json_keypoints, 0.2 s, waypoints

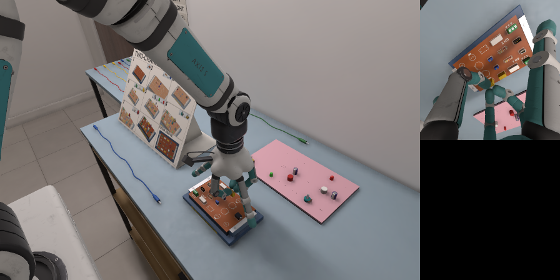R 503 29 876, 0 0 -100, 100 0 0, 7, tips 0 -11 133, 108 -35 134, 7 10 133, -7 9 133, -104 -34 137. Base. Camera 195 -317 1403, 47 64 -61, 77 -63 -7
{"arm": {"points": [502.4, 30.0, 996.2, 489.3, 29.4, 876.2, 516.5, 29.4, 876.3], "thumb": [0.0, -11.2, 132.8], "index": [108.1, -35.3, 133.5], "middle": [7.2, 9.6, 132.8], "ring": [-7.1, 9.2, 133.3], "little": [-104.0, -34.1, 136.8]}, "base": [0.0, 0.0, 0.000]}

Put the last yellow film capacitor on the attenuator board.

{"arm": {"points": [466.2, 45.7, 989.4, 453.6, 46.2, 869.5, 477.3, 46.4, 869.4], "thumb": [0.0, -9.2, 132.2], "index": [108.9, -35.7, 132.8], "middle": [6.4, 8.7, 132.1], "ring": [-6.0, 7.4, 131.7], "little": [-108.1, -35.5, 132.6]}, "base": [0.0, -0.1, 0.000]}
